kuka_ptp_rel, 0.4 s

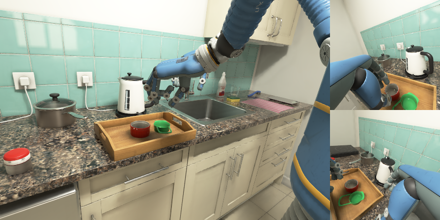R joints 164 36 -6 127 -129 -11 120, 610 -382 218, 9 32 -94, 97 -26 0, 106, tips 26 9 198, 37 141 200, 7 141 200, -22 142 194. L joints 127 2 50 109 51 51 -39, 681 -136 190, 22 -30 -93, -97 -8 -21, 35, tips 26 -44 198, 42 -105 200, 11 -105 199, -18 -65 106. Torso joints 344. Camera 560 548 380, 16 -93 -32, -98 -19 7

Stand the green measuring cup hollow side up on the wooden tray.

END
